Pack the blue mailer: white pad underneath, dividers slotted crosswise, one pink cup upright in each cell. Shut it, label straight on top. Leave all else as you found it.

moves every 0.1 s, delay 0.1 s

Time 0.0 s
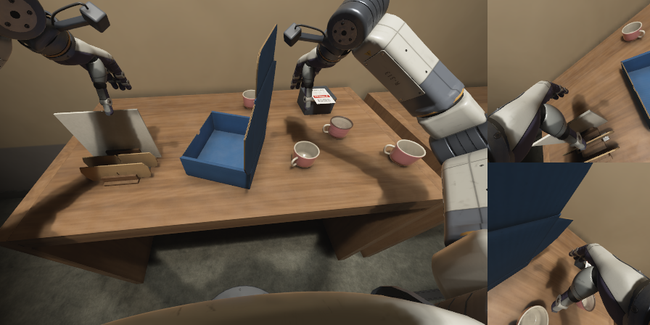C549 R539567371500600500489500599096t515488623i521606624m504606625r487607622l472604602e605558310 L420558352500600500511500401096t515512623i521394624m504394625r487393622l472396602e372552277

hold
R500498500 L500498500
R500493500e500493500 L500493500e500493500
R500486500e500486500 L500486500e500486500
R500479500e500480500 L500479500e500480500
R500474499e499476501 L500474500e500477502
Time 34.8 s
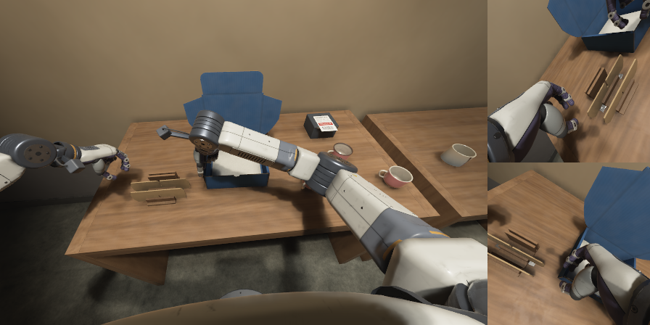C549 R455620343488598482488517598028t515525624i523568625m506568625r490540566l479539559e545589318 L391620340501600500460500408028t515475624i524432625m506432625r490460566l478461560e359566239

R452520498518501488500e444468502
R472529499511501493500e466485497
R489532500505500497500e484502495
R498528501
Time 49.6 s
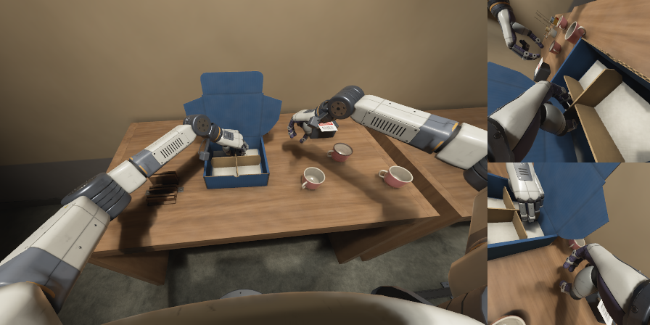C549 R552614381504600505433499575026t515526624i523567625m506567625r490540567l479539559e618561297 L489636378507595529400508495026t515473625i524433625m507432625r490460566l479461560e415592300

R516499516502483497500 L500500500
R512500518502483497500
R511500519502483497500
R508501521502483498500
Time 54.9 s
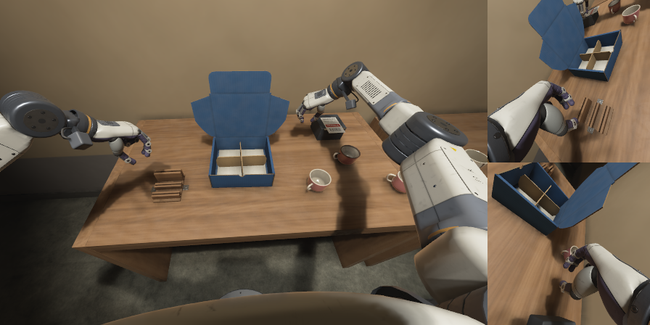C549 R567615408503598520401500515026t515526624i523567625m506567625r490540567l479539559e591563318 L422597338500600499441500419026t515473625i524433625m507432625r490460566l479461560e362568254

R520500492500503500500e519502489 L513500508500503500500 B500500515
R522500491500503500500e519503489 L514500508500503500500 B500500516
R524500491500504500500 L515500509501504500500 B500500517
R525500490500504500500 L516500510501504500500 B500500518
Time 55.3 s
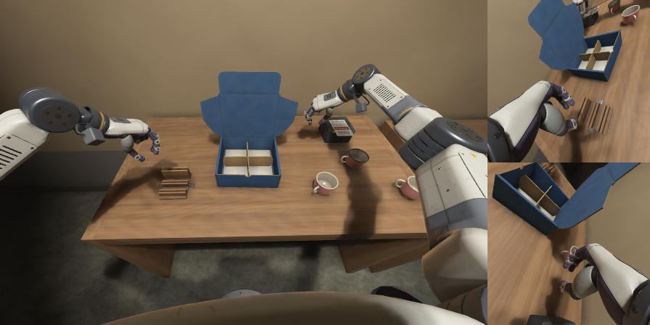C549 R576615404504598520402500520026t515526624i523567625m506567625r490540567l479539559e599564313 L427597342500600500437500422026t515473625i524433625m507432625r490460566l479461560e365570260

R526500489500504500500 L518500510500504500500 B500500519
R526500488500504500500 L519500510500504500500 B500500520
R527500487500505500500 L520500510500504500500 B500500521
R529500486500505500500 L521500510500505500500 B500500522
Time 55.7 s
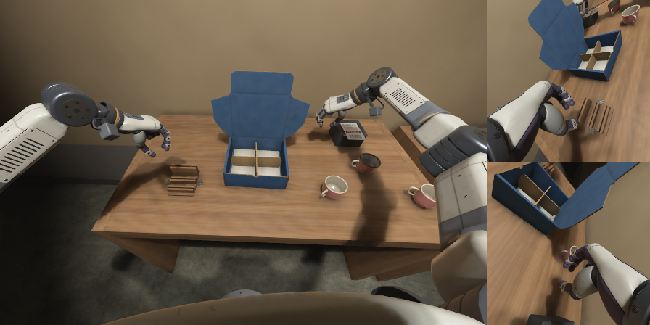C549 R586615400505598520403500525026t515526624i523567625m506567625r490540567l479539559e607565307 L435597346500600500433500426026t515473625i524433625m507432625r490460566l479461560e369573268

R530500485500505500500 L521500510500505500500 B500500522
R530500484500505500500 L522500510500505500500 B500500523
R530500483500505500500e520497481 L523500510500505500500 B500500523
R531500482500505501500e520495479 L524500510500505500500 B500500524
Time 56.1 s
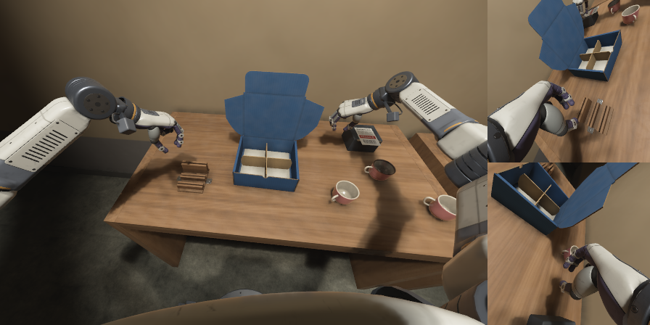C549 R599615393507598520405500532026t515526624i523567625m506567625r490540567l479539559e616565299 L444597350500600500428500431026t515473625i524433625m507432625r490460566l479461560e374574276

R532500481500505500500 L524500509500505500500 B500500525
R531500481500505500500 L524500509500505500500 B500500525
R530500480500505500500 L525499509500505500500 B500500525
R530500479500505500500 L525500508500505500500 B500500525
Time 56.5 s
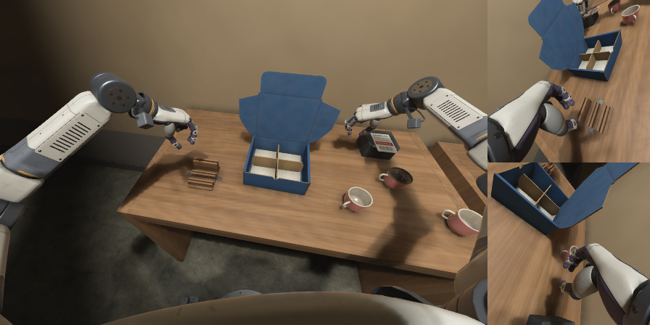C549 R611615385508598519408500539026t515526624i523567625m506567625r490540567l479539559e623563290 L454597354500600499423500436026t515473625i524433625m507432625r490460566l479461560e381575284

R530500479500505500500 L525500508500505500500 B500500525
R530500478500505500500 L526500507500506500500 B500500525
R529500478500505500500 L525500507500505500500 B500500525
R528500477500505500500 L525500506501505500500 B500500525
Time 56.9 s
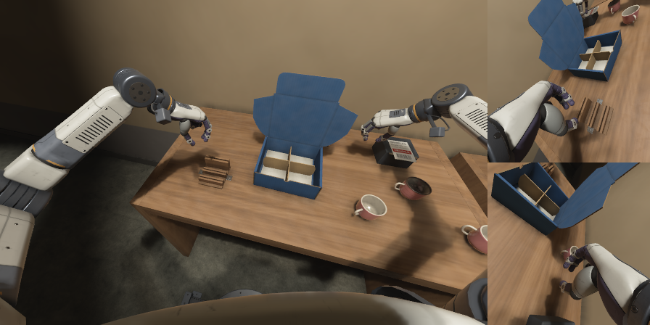C549 R624615377509598519411500545026t515526624i523567625m506567625r490540567l479539559e629562280 L464597357500600499418500443026t515473625i524433625m507432625r490460566l479461560e388576291

R528500477500505500500 L525500506501505500500e516497514 B500500525
R526500477500505500500 L525500505500505500500 B500500523
R525500477500505500500 L524500504500505500500 B500500523
R525501477500505500500 L524500504500505500500 B500500523
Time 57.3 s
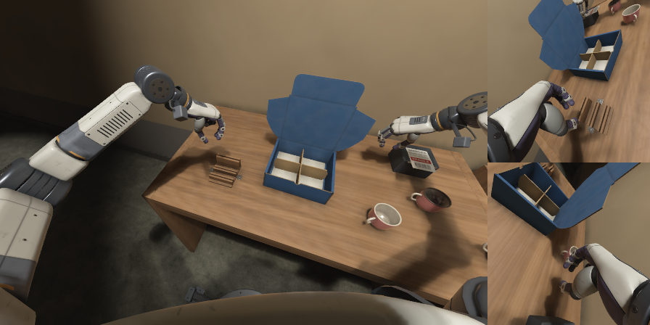C549 R635615367511598518414500552026t515526624i523567625m506567625r490540567l479539559e634560271 L474597359500600500414500448026t515473625i524433625m507432625r490460566l479461560e395575297

R524500478500505500500 L523500504500505500500 B500500522
R522500478499505500500 L522500503500504500500 B500500521
R521500479500504500500 L521500502500504500500 B500500520
R520500479500504500500 L520500502500504500500 B500500520
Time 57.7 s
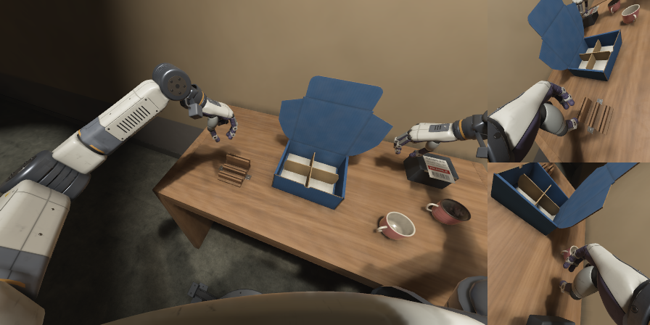C549 R644615358512598517418500557026t515526624i523567625m506567625r490540567l479539559e636557263 L483597361500600500411500454026t515473625i524433625m507432625r490460566l479461560e402575301

R519500480500504500500 L520500502500504500500 B500500519
R517500480500504501500 L519500502500504500500 B500500518
R516500482500503500500 L517500501500504500500 B500500516
R515500483500503500500 L516500501500503499500 B500500515
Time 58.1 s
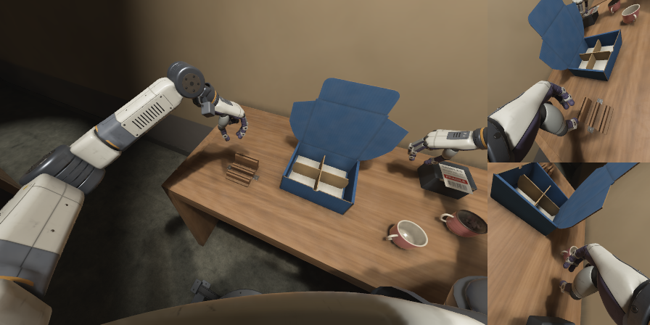C549 R651615350513598516421500562026t515526624i523567625m506567625r490540567l479539559e638554256 L491597361500600499409500459026t515473625i524433625m507432625r490460566l479461560e409574304

R513500484500503500500 L515500501500503500500 B500500514
R512500485500503500500 L513500500 B500500513
R510500487500502500500 L512500500500502500500 B500500512
R509500488500502500500 L511500500500502500500 B500500510
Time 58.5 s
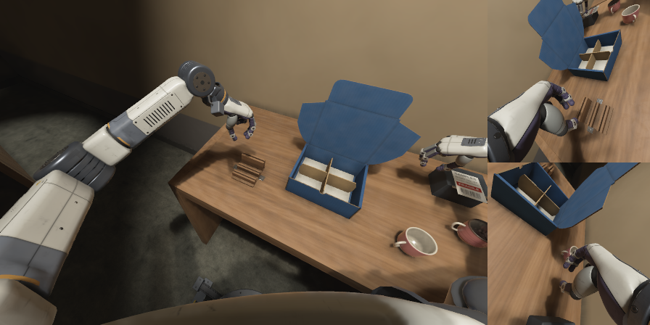C549 R656615344513598516424500565026t515526624i523567625m506567625r490540567l479539559e639551251 L496597361500600499407500462026t515473625i524433625m507432625r490460566l479461560e413574306

R508500490500502500500 L509500500500502500500 B500500509
R507500492 L508500500500502500500 B500500507
R506500494500501500500 L506500500 B500500506
R504500495 L505500500 B500500504
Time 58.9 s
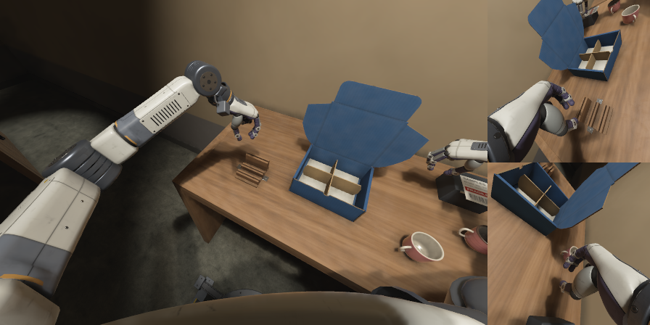C549 R659615341514598516425500566026t515526624i523567625m506567625r490540567l479539559e639549249 L500597361500600499406500465026t515473625i524433625m507432625r490460566l479461560e416574307

R503500496500501500500 B500500503
L502500500501501500500
hold
hold
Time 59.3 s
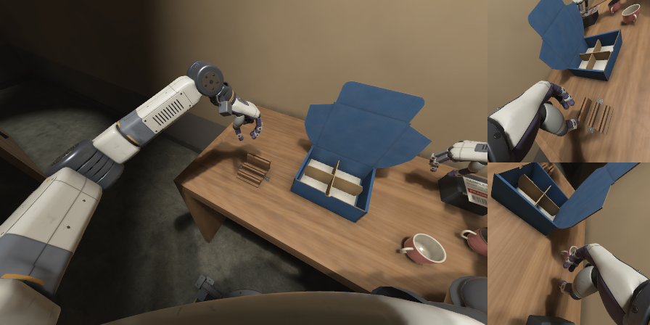C549 R660615340514598516426500567026t515526624i523567625m506567625r490540567l479539559e639549248 L501597362500600500406500466026t515473625i524433625m507432625r490460566l479461560e416574308

hold
Ri500501500
Rt500495502i500507502m499496497
Rt500483503i498520503m499483484
Rt500472501i496530500m499477467
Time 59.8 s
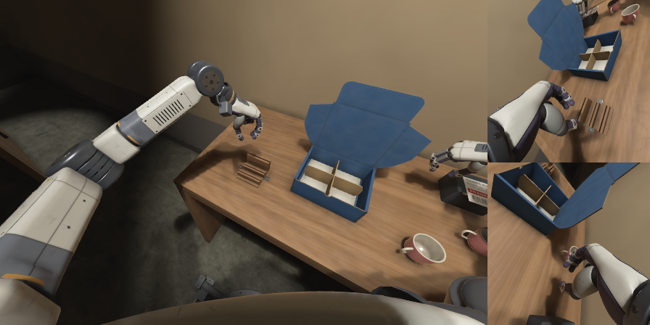C549 R660615340514598516426500567034t515519626i523577628m506559619r490540567l479539559e639549248 L501597362500600500406500466026t515473625i524433625m507432625r490460566l479461560e416574308

Rt500469497i493528496m500483458
Ri494517496m501494472
Rm501500485
Rm500501494
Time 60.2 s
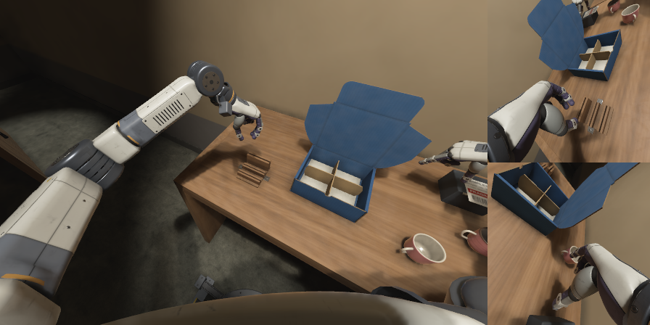C549 R660615340514598516426500567070t515489623i516605624m506543578r490540567l479539559e639549248 L501597362500600500406500466026t515473625i524433625m507432625r490460566l479461560e416574308

hold
R499500502m500500499
R497502508501498499500t500504501i499495501m500500499r500500499
R493504518502495499500i499496501
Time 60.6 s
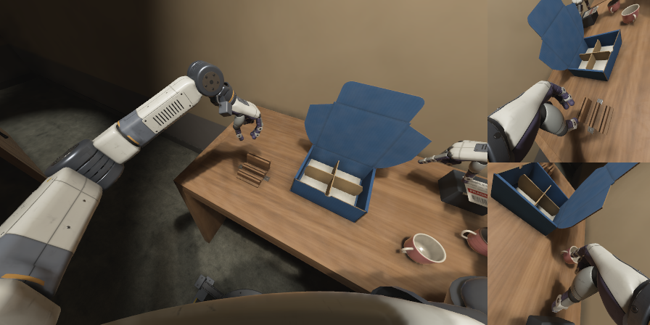C549 R660615341514598516425500566069t515489623i515603624m506544574r490540566l479539559e639549249 L501597362500600500406500466026t515473625i524433625m507432625r490460566l479461560e416574308

R486507534503491498500t501507502i500494502
R480509548504487496500t500501500i500500501
R476511558505485496500m500500501
R477512559506484496500
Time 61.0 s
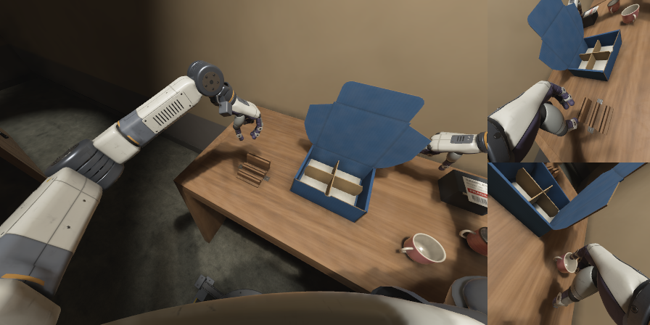C549 R652618359515596524415500553063t515494624i515600626m506544574r490540566l479539559e636559265 L501597362500600500406500466026t515473625i524433625m507432625r490460566l479461560e416574308

R477513557506485496500
R480515549505487497500
R487519530503492498500
R496519511
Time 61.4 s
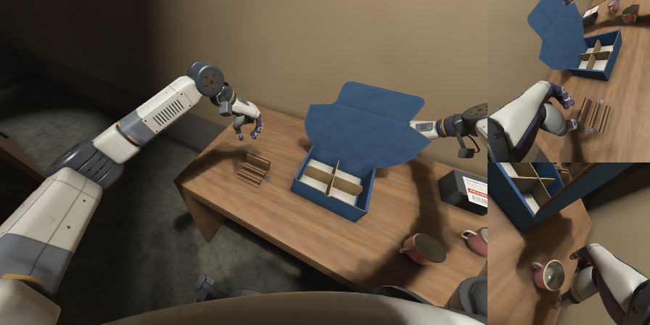C549 R644624378513594533407500537064t515493624i515600626m506544575r490540566l479539559e625568286 L501597361500600500406500466026t515473625i524433625m507432625r490460566l479461560e417574307

R501512500
R501504499
hold
hold
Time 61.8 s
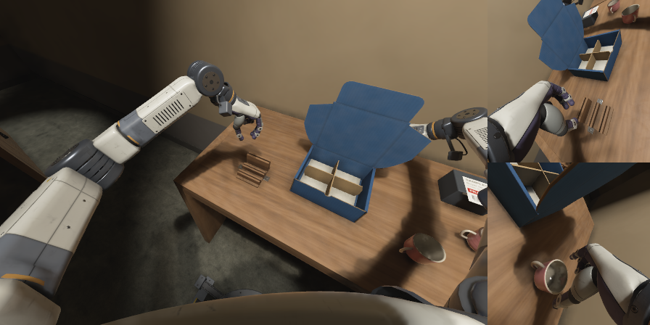C549 R644627379513593533407500537064t515493624i515600626m506544575r490540566l479539559e624569288 L501597362500600500406500466026t515473625i524433625m507432625r490460566l479461560e416574308

R500501500
R502505499500499500500
R503511499
R501518499500499500500
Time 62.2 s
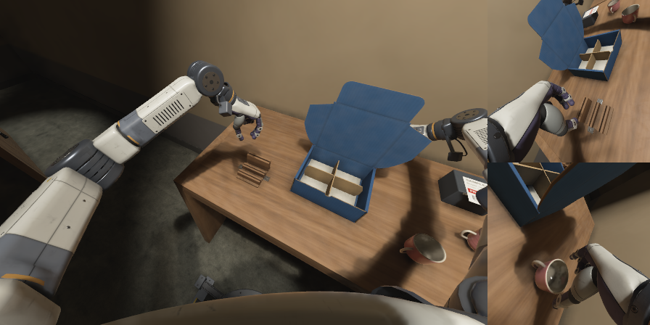C549 R645629379513593533407500536064t515493624i515600626m506544575r490540566l479539559e623570289 L501597362500600500406500466026t515473625i524433625m507432625r490460566l479461560e416574308

R500522500
R500520500
R500515500
R500509499
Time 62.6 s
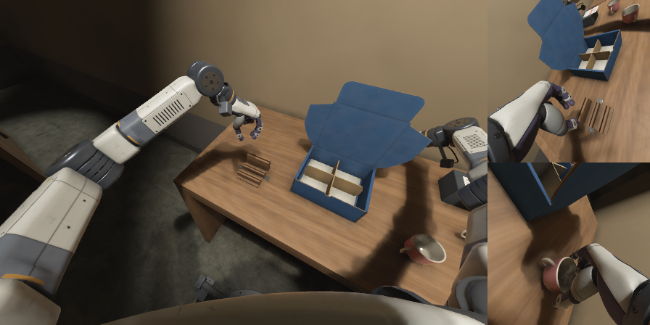C549 R645637378513593533407500536064t515493624i515600626m506544575r490540566l479539559e620573292 L501597362500600500406500466026t515473625i524433625m507432625r490460566l479461560e416574308

hold
hold
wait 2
Rt500506501i500498500
hold
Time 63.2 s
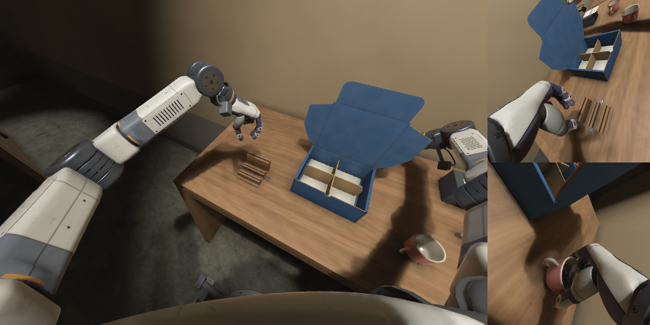C549 R645638378513593533407500536064t515493624i515599626m506544575r490540566l479539559e619574292 L501597362500600500406500466026t515473625i524433625m507432625r490460566l479461560e416574308

Rt500505500i500503499
Rt500499500
Rt500503501i500499500m500500499
Rt500510501i500492501m500500497r500500497l500500498
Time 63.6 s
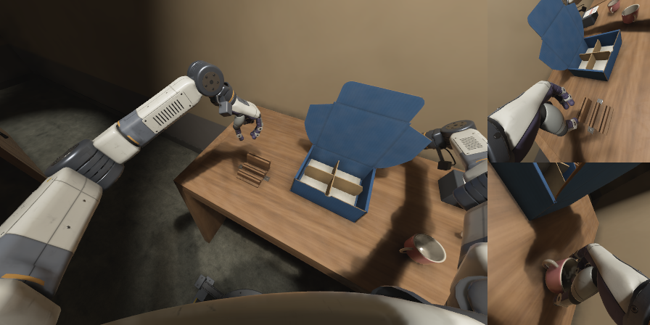C549 R645638378513593533407500536058t515497625i515596626m506544574r490540566l479539559e619574292 L501597362500600500406500466026t515473625i524433625m507432625r490460566l479461560e416574308

Rt500515501i500488502
Rt501514501i500492501m500500497r500500497l501500497
R500499500m501500497r500500497
R500493501m501500497r500500497l501501498
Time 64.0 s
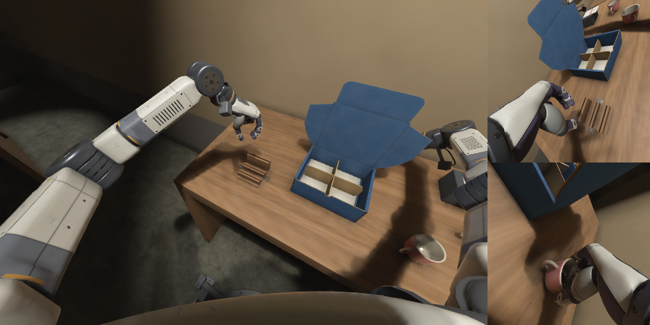C549 R645638378513593533407500536053t515500625i515592627m506544570r490540562l479539556e619574292 L501597362500600500406500466026t515473625i524433625m507432625r490460566l479461560e416574308

R501485500m500500497r500500497l500500498
R503471494500501500500e518483480
R506462485500502500500t500513501m500500497r500501497l500500498
R513466469500506500500
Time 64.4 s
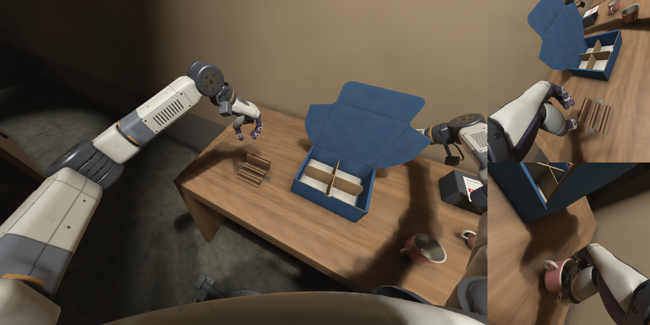C549 R646628376514594533407501537053t515500625i515591628m506544567r490540559l479539554e626568285 L501597361500600500406500466026t515473625i524433625m507432625r490460566l479461560e416574307

R519477456501508500500m500500497l500501498
R522485448501510501500m500500497r499501498
R522487447500510501500
R520487451500509500500m500501499r500501499l500501499
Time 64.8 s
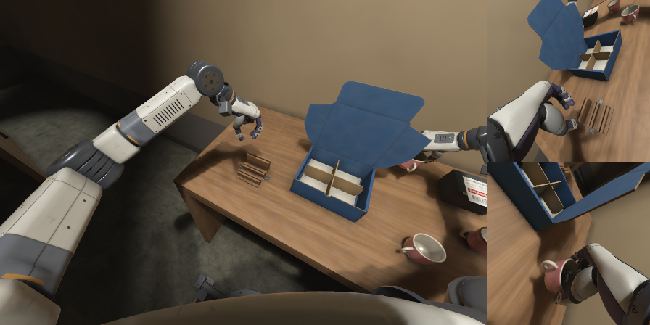C549 R654621357518593531413500549052t515500625i515591628m506544563r490541557l479540552e637558261 L501597362500600500406500466026t515473625i524433625m507432625r490460566l479461560e416574308

R518489456500508500500
R513492467500506501500
R509495479500504501500r499501499l500501500
R505498490
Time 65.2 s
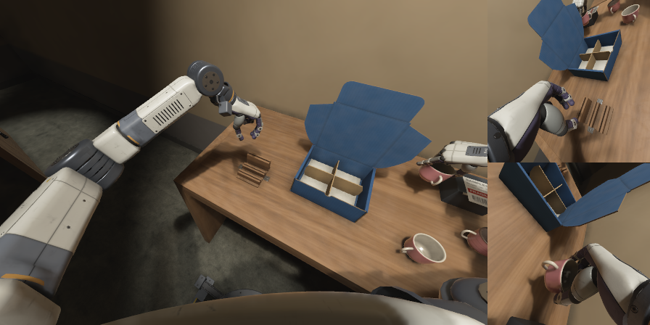C549 R661617343520593530417500556053t515500625i515591628m506545563r490542556l478541551e639547248 L501597362500600500406500466026t515473625i524433625m507432625r490460566l479461560e416574308

hold
R500500500499500500500
hold
hold
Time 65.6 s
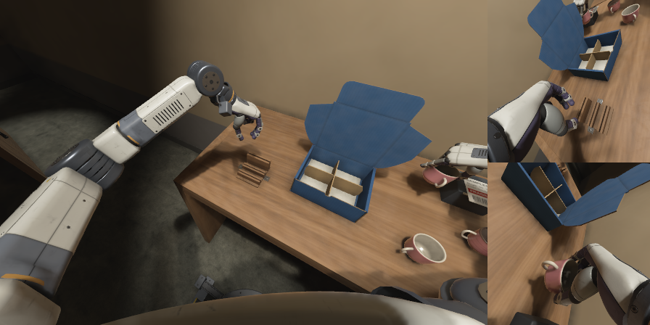C549 R661617342520594529418500557053t515500625i515591628m506545563r489543556l478542551e639547248 L501597362500600500406500466026t515473625i524433625m507432625r490460566l479461560e416574308

hold
R499500501 L499500500
R498500502 L498500500 B500500499
R497499503 L497500500500499500500 B500500497
R496499505500499500500 L495500500 B500500495
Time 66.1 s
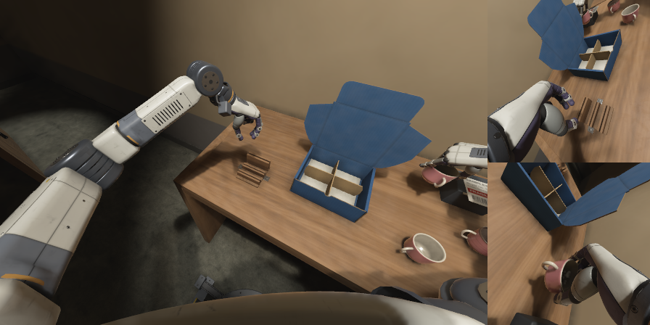C549 R661617342520594529418500557053t515500625i515591628m506545563r489543556l478542551e639547248 L500597362500600500406500465026t515473625i524433625m507432625r490460566l479461560e416574307

R495499507 L493500500500499500500 B500500494
R493500509500498500500 L492500500500498500500 B500500493
R492499510500498499500 L490500500500498500500 B500500491
R490499511500498500500 L489500499500498500500 B500500490
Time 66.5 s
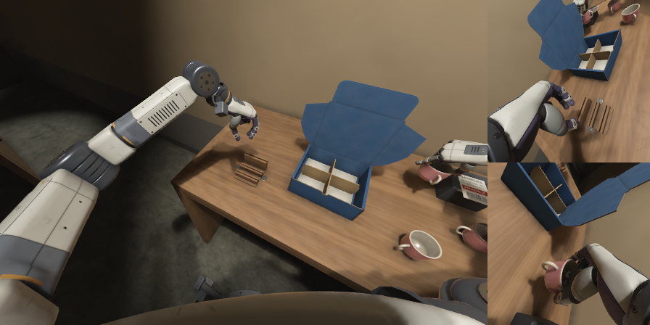C549 R658617346520594529416500555053t515500625i515591628m506545563r489543556l478542551e639549250 L497597362500600500407500463026t515473625i524433625m507432625r490460566l479461560e413574306

R489499513501498500500 L488500499500498500500 B500500489
R488500514500497500500 L486500499500497500500 B500500487
R486500516500497500500 L485500499500497500500 B500500486
R485499518500497500500 L484500499500497500500 B500500485
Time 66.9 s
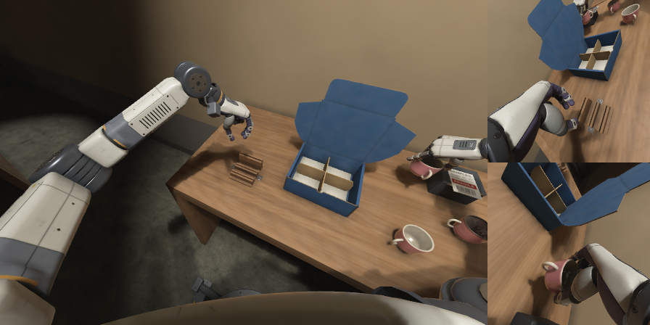C549 R653617351519593530414500552053t515500625i515590628m506545563r489543556l478542551e638552254 L492597361500600500408500460026t515473625i524433625m507432625r490460566l479461560e409575304

R483499519500496500500t499514501i500496500 L482500499500496500500 B500500484
R482499519500496500500 L481500499500496500500 B500500482
R481500520500496500500 L480500498500496500500 B500500481
R480500521500496500500 L479500498500496500500 B500500480
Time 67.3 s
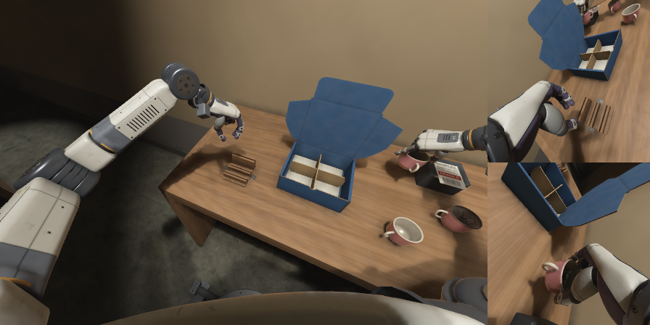C549 R646617359517593531412500547052t514500625i515591628m506545563r489543556l478542551e637557260 L484597361500600500411500455026t515473625i524433625m507432625r490460566l479461560e403576301

R479500522500496500500 L479500497500496500500 B500500480
R477499522500496500500 L478500497500496500500 B500500479
R475499523501495500500e493508519 L476500496499495500500 B500500478
R475499523500495500500t502514501e492506522 L476500496500495500500 B500500477
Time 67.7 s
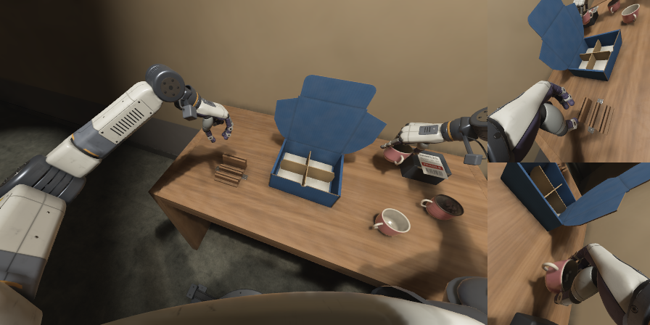C549 R636617369515593533409500542052t514500625i516591628m506545563r489543556l478542551e634562268 L475597359500600500414500449026t515473625i524433625m507432625r490460566l479461560e396576297

R474500522500495500500 L476500495500495500500 B500500477
R473499523500495500500 L475500495500495500500 B500500476
R472500523500495500500 L474500494500495500500 B500500476
R471499523500495500500 L474500493500495500500 B500500475
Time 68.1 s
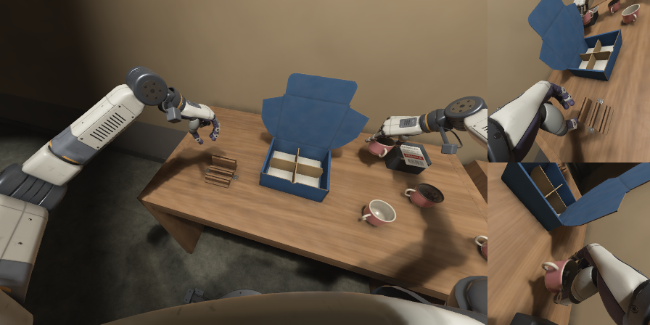C549 R626617378512593533406500535052t515500625i515590628m506545563r489543556l478542551e630564277 L465597357500600500418500443026t515473625i524433625m507432625r490460566l479461560e389577291

R469499522500494500500 L474500493500495500500e481496484 B500500475
R470499522500495500500 L475499493500495500500 B500500475
R469500521500495500500 L475500492500495500500 B500500475
R469500521500495500500 L475500491499494500500 B500500475
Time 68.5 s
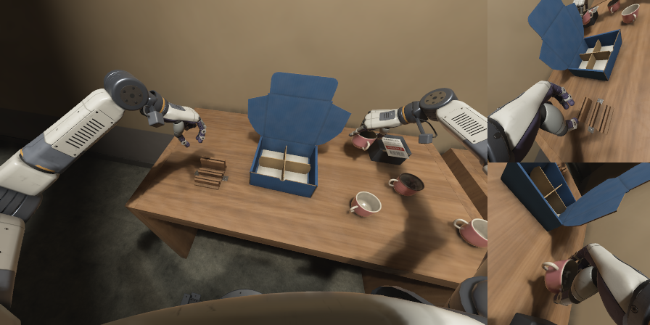C549 R613617387510594534404500528052t515500625i515591628m506545563r489543556l478542551e625567287 L455597354500600501422500438026t515473625i524433625m507432625r490460566l479461560e382576284

R468499520501494500500 L475500491499494500500 B500500475
R469499519501495500500 L475500491500495500500 B500500475
R469499518500495500500 L476500491500495500500 B500500476
R470500517500495500500 L477500490500495500500 B500500476
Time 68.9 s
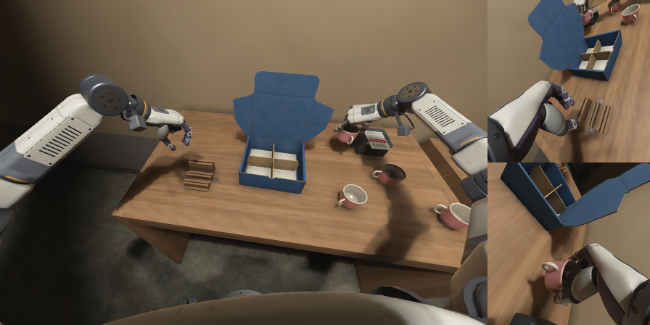C549 R600617395507593535402500521052t515500625i515591628m506545563r489543556l478542551e618569296 L445597350500600500427500432026t515473625i524433625m507432625r490460566l479461560e375575277

R469499517500495500500 L477500490500495500500 B500500477
R470499516500495499500 L478500490500495500500 B500500477
R470499515500495500500t499514501i500497500e481497519 L479500489500495500500 B500500478
R471499514500495500500 L479500489500496500500 B500500478
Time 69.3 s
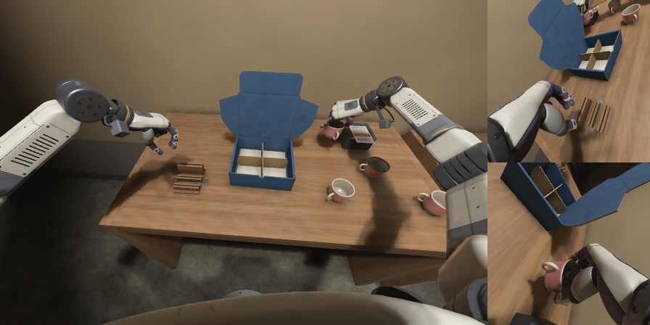C549 R588617401505593535401500513052t515500625i516591628m506545563r489543556l478542551e610569304 L436597346500600500432500427026t515473625i524433625m507432625r490460566l479461560e370574269

R472500513500496500500 L480499490500496500500 B500500479
R472500512500496500500 L481500490500496500500 B500500480
R474500511500496500500 L483500490500496500500 B500500481
R475499510500496500500 L483500490500496500500 B500500482
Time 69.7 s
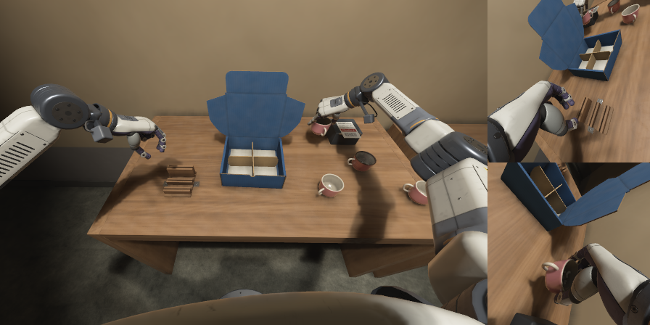C549 R576617406502593536400500507052t514501625i516591628m506545563r489543556l478542551e601569310 L428597342500600500436500423026t515473625i524433625m507432625r490460566l479461560e365572261

R477499509500497500500 L485500491500496500500 B500500483
R478499508500497500500 L486500491500497500500 B500500485
R480499507500497500500 L487500492500497500500 B500500486
R481499506500497500500t501514501 L488500492500497500500 B500500487
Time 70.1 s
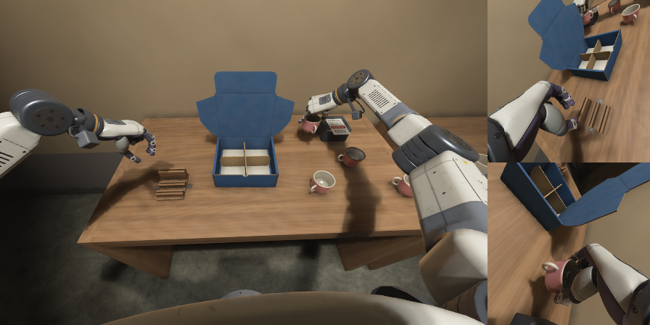C549 R567617410501593536400500503052t514501625i516591628m506545563r489543556l478542551e594569315 L422597338500600500440500420026t515473625i524433625m507432625r490460566l479461560e362570254

R483499506500497499500 L489500493 B500500488
R485500505 L490500494500498500500 B500500489
R487500504500498500500 L492500495500498500500 B500500491
R489500503 L493500495499498500500 B500500492
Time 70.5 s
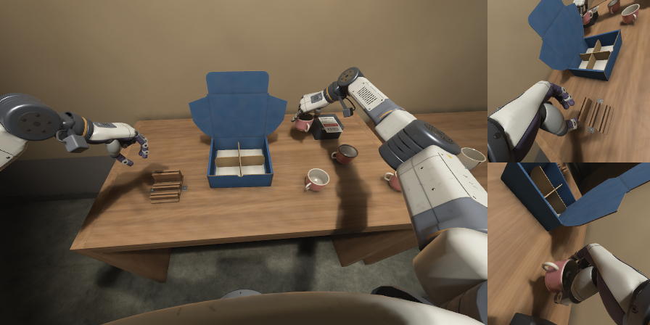C549 R561617412500593535400500499052t515501625i516591628m506545563r489543556l478542551e588568318 L418597336500600500443500418026t515473625i524433625m507432625r490460566l479461560e361568249

R491499503500499500500 L495500496 B500500494
R493499502500499500500 L496500497500499500500 B500500495
R495499501 L497500498 B500500497
hold
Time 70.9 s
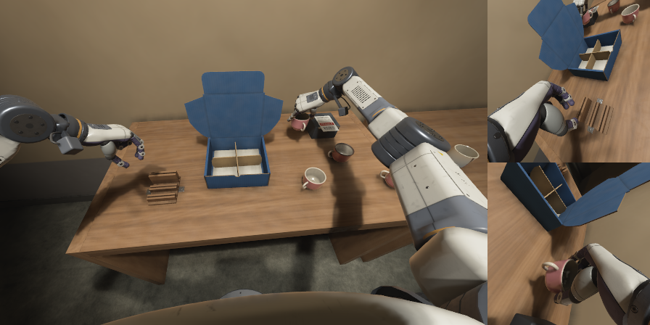C549 R558617413499594535400500498052t515501625i516591628m506545563r489543556l478542551e586568319 L416597335500600500444500417026t515473625i524433625m507432625r490460566l479461560e360567247

R499499500
L500500499
hold
hold
hold
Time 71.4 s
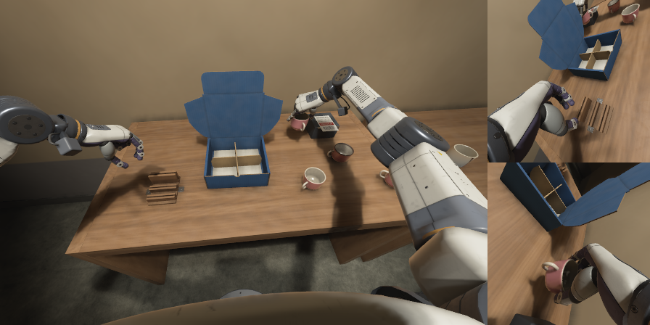C549 R558617413499594535400500498052t515501625i516591628m506545563r489543556l478542551e585568319 L416597334500600500444500417026t515473625i524433625m507432625r490460566l479461560e360567247

R500498495500503500500
R500497488500506500500
R501496478500510500500
R501494469500513500500t502514501i499496500
